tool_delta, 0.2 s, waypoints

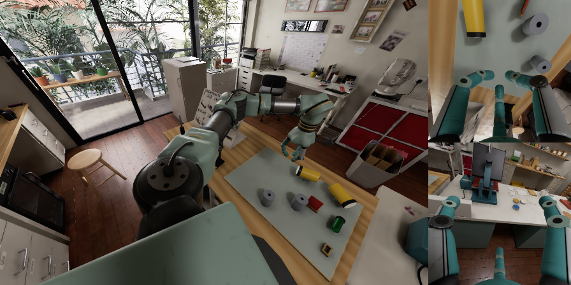R 444 392 -483, 83 29 47, 41 25 -88, 142, tips 0 -82 147, 71 41 147, -71 41 147. L 345 464 440, 1 100 1, 0 1 -100, 24, tips 0 20 147, 17 -10 147, -17 -10 146. Base. Head 66 41. Camera 671, 0 66 75, 100 0 0

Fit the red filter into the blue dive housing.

R500499500 L528535519500500525501t500499500i501500500m500500500 B500500500
